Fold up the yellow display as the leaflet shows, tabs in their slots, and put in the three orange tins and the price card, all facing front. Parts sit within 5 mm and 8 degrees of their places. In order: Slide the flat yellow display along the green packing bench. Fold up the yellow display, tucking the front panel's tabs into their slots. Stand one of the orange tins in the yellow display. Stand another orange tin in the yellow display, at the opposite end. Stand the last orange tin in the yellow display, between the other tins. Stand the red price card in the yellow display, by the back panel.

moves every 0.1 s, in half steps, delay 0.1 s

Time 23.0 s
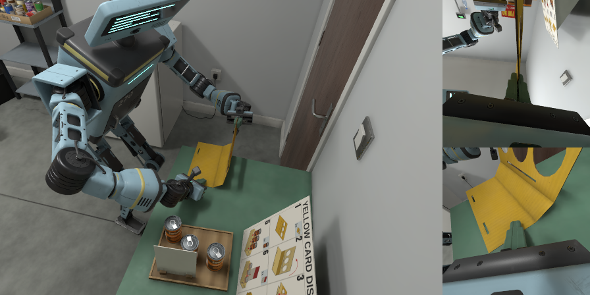C545 R498726423546556569583500444000e412650367 L528683463477463410597482482001e489713569

L464498506494502462500
L464502506492502463500
L464504506491500462500
L466506505492500460500
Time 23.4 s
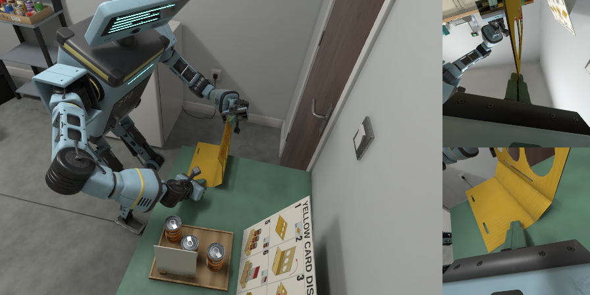C545 R498726423546556569583500444000e412650367 L520683465467467412588455484001e488714571

L466506505494500462500
L467508506492500463500
L469510505492500463500
L470512504494500462500
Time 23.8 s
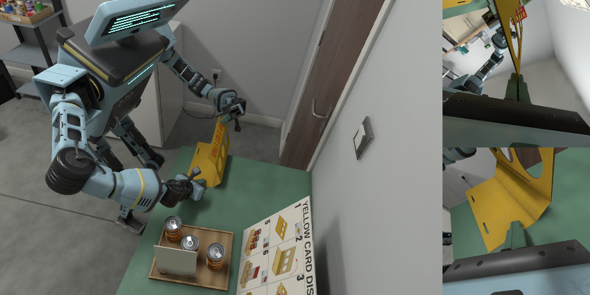C545 R498726423546556569583500444000e412650367 L513684466458473413572432487001e487715572

L473512504494500464500
L484508504495500477500
hold
hold
